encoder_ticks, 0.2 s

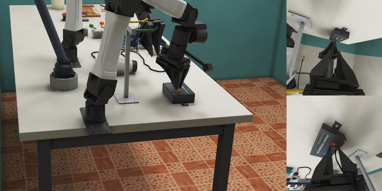R joints 20 15 102 69 79 -113, 368 -195 56, -16 15 -98, -74 -67 2, 20. L joints 41 2 116 14 61 -23, 328 -27 121, 16 -79 -59, 98 21 0, 23. Camera -180 -1631 634, 26 89 -38, 96 -27 4
2275,2216,3204,2837,2942,763,20,2519,2068,3373,2205,2741,1782,23

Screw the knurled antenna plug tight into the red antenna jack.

2275,2216,3204,2837,2942,767,20,2519,2068,3373,2205,2741,1782,23
